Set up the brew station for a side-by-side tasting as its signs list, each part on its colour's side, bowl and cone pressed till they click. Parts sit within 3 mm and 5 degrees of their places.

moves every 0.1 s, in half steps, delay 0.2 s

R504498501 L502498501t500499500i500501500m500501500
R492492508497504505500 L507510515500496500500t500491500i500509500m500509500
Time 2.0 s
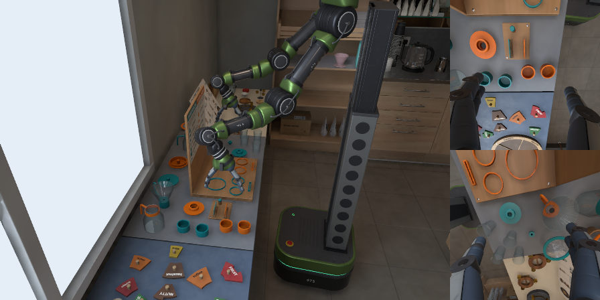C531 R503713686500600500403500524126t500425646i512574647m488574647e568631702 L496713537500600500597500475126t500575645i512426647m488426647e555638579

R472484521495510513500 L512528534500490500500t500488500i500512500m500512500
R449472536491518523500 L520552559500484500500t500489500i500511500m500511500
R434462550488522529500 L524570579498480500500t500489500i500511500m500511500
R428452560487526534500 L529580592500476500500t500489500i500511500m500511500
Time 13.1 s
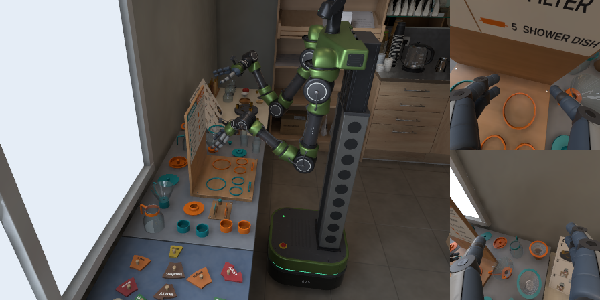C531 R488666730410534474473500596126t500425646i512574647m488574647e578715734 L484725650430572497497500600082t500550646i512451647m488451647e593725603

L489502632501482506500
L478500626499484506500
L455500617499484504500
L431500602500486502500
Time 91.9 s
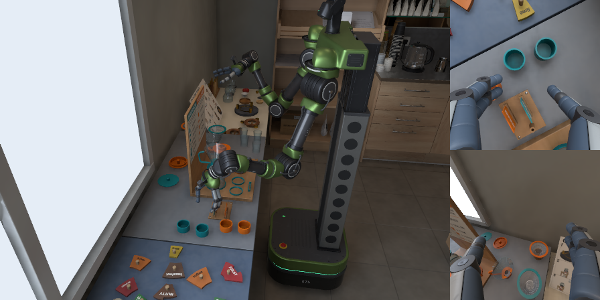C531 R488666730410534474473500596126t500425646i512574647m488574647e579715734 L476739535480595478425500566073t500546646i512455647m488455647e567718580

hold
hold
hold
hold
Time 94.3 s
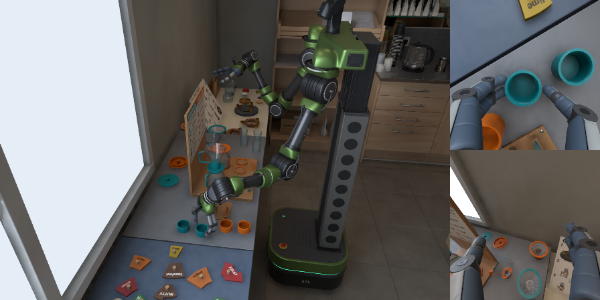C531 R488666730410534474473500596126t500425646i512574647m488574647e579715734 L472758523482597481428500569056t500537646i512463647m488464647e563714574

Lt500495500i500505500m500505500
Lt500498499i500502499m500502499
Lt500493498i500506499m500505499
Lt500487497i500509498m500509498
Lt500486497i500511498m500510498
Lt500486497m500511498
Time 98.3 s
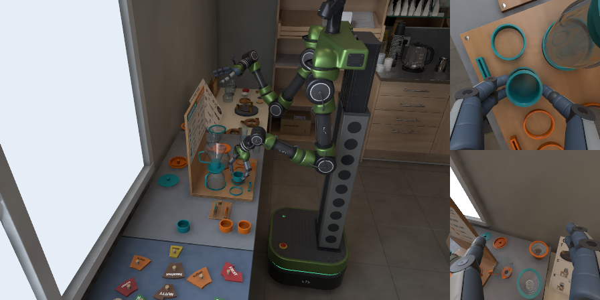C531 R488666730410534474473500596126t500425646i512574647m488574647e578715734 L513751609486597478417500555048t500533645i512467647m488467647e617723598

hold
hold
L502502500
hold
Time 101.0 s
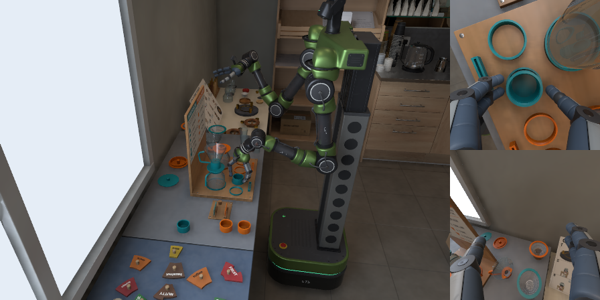C531 R488666730410534474473500596126t500425646i512574647m488574647e578715734 L513753609486597478417500555067t500543645i512458647m488459647e618723598

L513456413509512494500
L501470389509516494500t500503500m500497500
L480484379505520497500
L462492379501524498500
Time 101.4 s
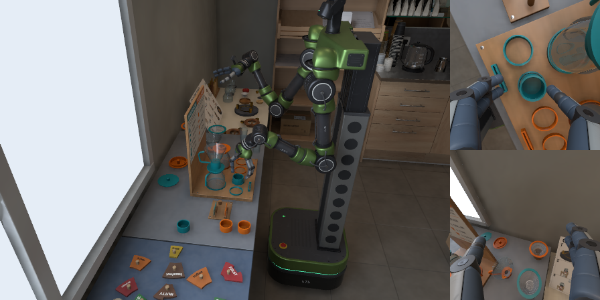C531 R488666730410534474473500596126t500425646i512574647m488574647e578715734 L516743602488598483419500558072t500545646i512456647m488456647e616724601

L445498385500528500500
L432500391498528500500
L421500399498528500500
L413502407497528503500
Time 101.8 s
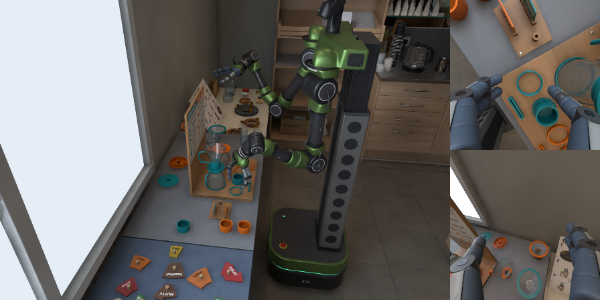C531 R488666730410534474473500596126t500425646i512574647m488574647e578715734 L510741580487598488428499569074t500546645i512455647m488455647e601725602

L406504415497528503500
L403504420497528505500
L400504424497526505500
L397504427497524505500
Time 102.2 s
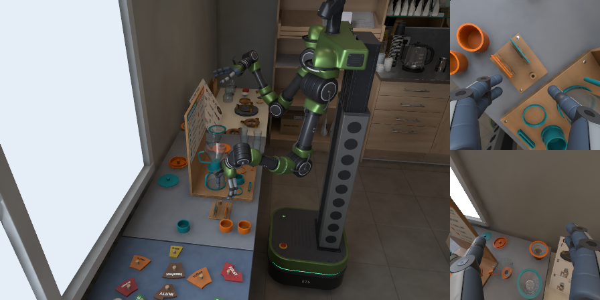C531 R488666730410534474473500596126t500425646i512574647m488574647e578715734 L494742563484598489441500581074t500546645i512455647m488455647e582723592

L396504430497522505500
L397504429497518507500
L401506426497514507500
L408506423497506507500
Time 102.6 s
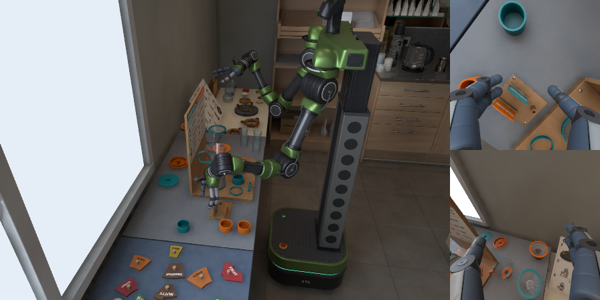C531 R488666730410534474473500596126t500425646i512574647m488574647e579715734 L475743550481598491455500589074t500546645i512455647m488455647e564716581

L431504422497496505500
L456502426497488503500
L481500451
L493498477
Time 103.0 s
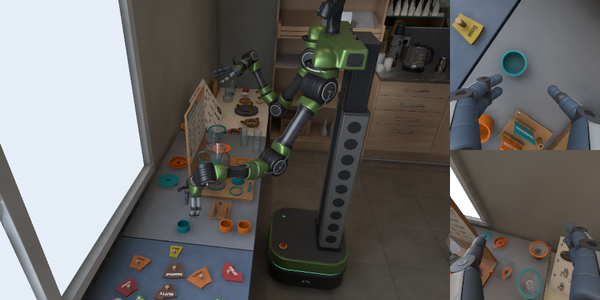C531 R488666730410534474473500596126t500425646i512574647m488574647e579715734 L457745536477597491460499592074t500546645i512455647m488455647e549705570

hold
hold
hold
hold
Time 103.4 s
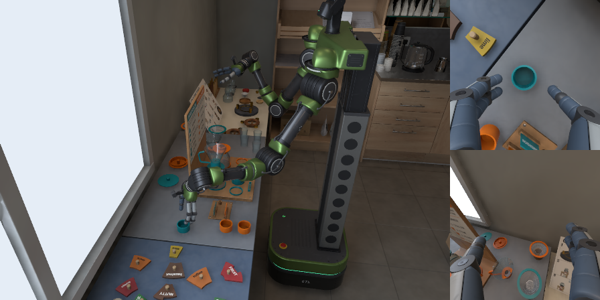C531 R488666730410534474473500596126t500425646i512574647m488574647e579715734 L454745529477597489456500590074t500546645i512455647m488455647e546702567

hold
L503496503
hold
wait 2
L500516500t500496500i500504500m500504500
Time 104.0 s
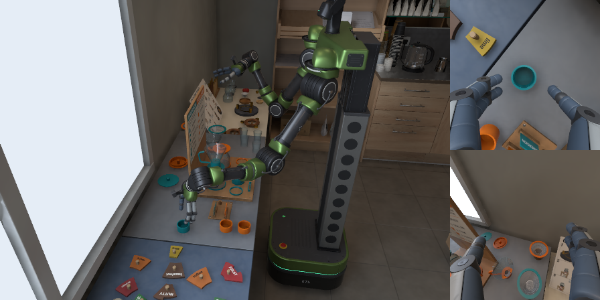C531 R488666730410534474473500596126t500425646i512574647m488574647e579715734 L454745530477597489456500590074t500546645i512455647m488455647e547702567

L495536497t500495500m500505500
L493550496500498502500t500495500i500504500
L493552496m500502500
L495548497t500493499i500505499m500505499
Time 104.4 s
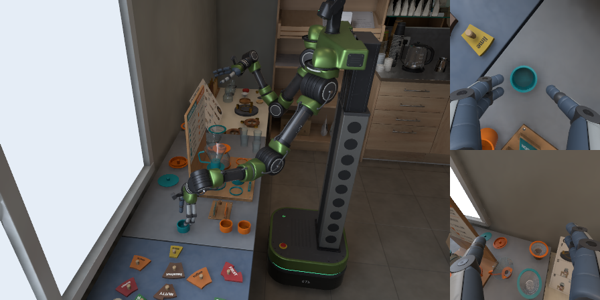C531 R488666730410534474473500596126t500425646i512574647m488574647e579715734 L454749529477597489456500590067t500543645i512458647m488459647e547702567

L495538497t500497500i500502500m500502500
L498522499t500501500m500501500
Li500499500m500499500
Lt500502500m500499500
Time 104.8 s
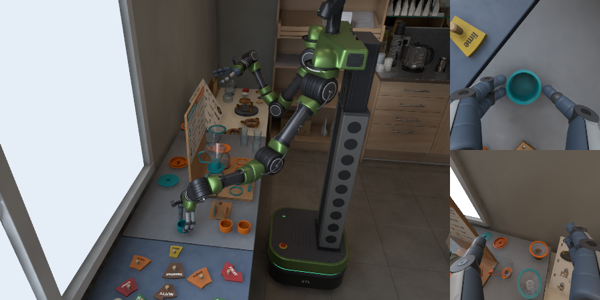C531 R488666730410534474473500596126t500425646i512574647m488574647e579715734 L452758528477597489455499589059t500538645i512461647m488462646e546701566

Lt500495500i500504500m500504500
Lt500495500i500505500m500505500
Lt500495500i500505500m500505500
Lt500495500i500505500m500505500
Lt500495500i500505500m500505500
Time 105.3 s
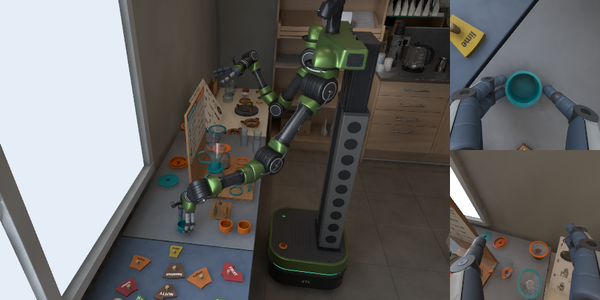C531 R488666730410534474473500596126t500425646i512574647m488574647e579715734 L452758528476597489455499589056t500537645i512463647m488464647e546701566

Lt500500501i500505500m500505500
Lt500497500i500502500m500502500
Lt500491498i500505499m500505499
Lt500485496i500508498m500508498
Li500509498m500509498
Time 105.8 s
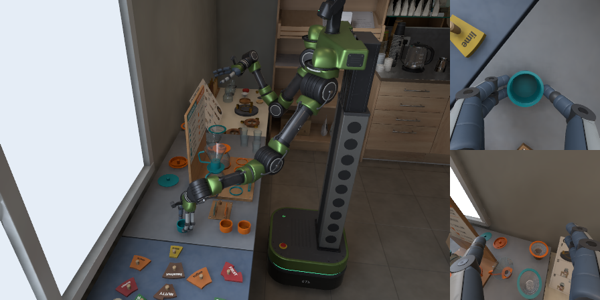C531 R488666730410534474473500596126t500425646i512574647m488574647e579715734 L452758528476597489455499589050t500535646i512467647m488468647e546701566

Lt500486497i500511498m500511498
Lt500487498i500512498m500512498
hold
hold
L507474511500502500500
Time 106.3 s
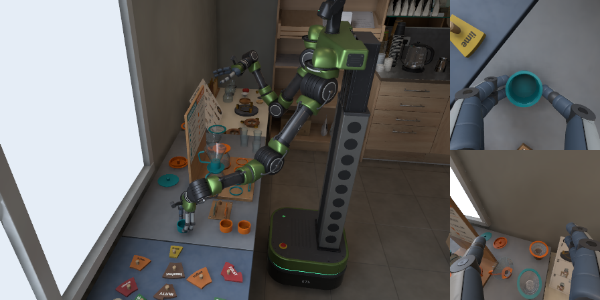C531 R488666730410534474473500596126t500425646i512574647m488574647e579715734 L452758528476597489455499589048t500532645i512467647m488467647e546701566

L514450524
L532436550
L552438572500502500500
L572446582
